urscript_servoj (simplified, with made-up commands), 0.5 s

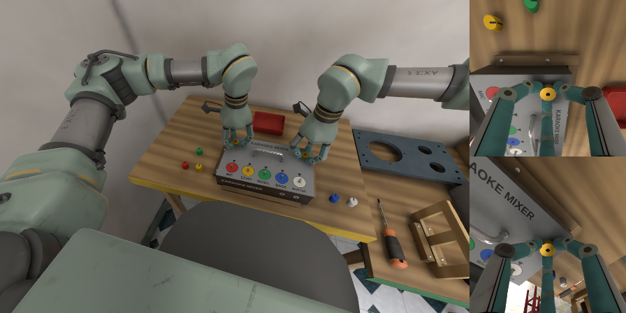R joints 107 28 -108 105 -106 91 -56, 474 -109 75, 0 0 -100, 22 -97 0, 19, tips 0 -18 146, 15 9 146, -15 8 146. L joints 92 30 -87 106 -126 114 68, 472 115 73, 0 1 -100, 87 50 0, 20, tips 0 18 145, 15 -9 146, -15 -10 146. Torso joints 259. Base. Camera 99 19 488, 59 16 -79, 25 -97 0
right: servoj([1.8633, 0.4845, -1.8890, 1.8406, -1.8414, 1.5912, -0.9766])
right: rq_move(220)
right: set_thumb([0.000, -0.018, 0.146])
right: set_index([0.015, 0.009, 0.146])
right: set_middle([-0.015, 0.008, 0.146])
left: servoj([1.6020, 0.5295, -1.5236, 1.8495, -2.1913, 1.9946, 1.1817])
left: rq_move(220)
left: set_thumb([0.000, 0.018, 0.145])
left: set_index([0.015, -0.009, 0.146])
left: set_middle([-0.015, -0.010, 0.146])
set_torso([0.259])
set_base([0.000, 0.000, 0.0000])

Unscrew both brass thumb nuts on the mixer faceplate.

right: servoj([1.9080, 0.4661, -1.9716, 1.8396, -1.7748, 1.5022, -2.1911])
right: rq_move(247)
right: set_thumb([0.000, -0.004, 0.139])
right: set_index([-0.001, -0.003, 0.136])
right: set_middle([0.002, -0.001, 0.135])
left: servoj([1.4395, 0.5130, -1.3133, 1.8541, -2.4389, 2.2373, 2.2740])
left: rq_move(246)
left: set_thumb([0.000, 0.005, 0.140])
left: set_index([-0.003, 0.001, 0.136])
left: set_middle([0.003, 0.002, 0.135])
set_torso([0.266])
set_base([0.000, 0.000, 0.0001])
